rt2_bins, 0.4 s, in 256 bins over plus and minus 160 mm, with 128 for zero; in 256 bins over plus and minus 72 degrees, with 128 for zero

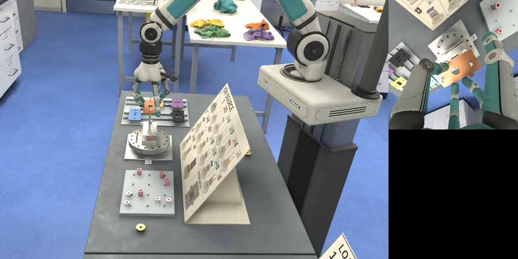R 564 -150 188, 0 0 -100, 96 -28 0, 40, tips 0 -28 147, 89 -29 146, 15 25 147, -12 24 146, -88 -29 145. Base. Camera 911 1026 793, -35 -79 -50, -93 37 8

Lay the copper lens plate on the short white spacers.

0 129 127 125 128 128 128 214 128 128 128 128 128 128 128 128 128 128 128 128 128 128 128 128 128 128
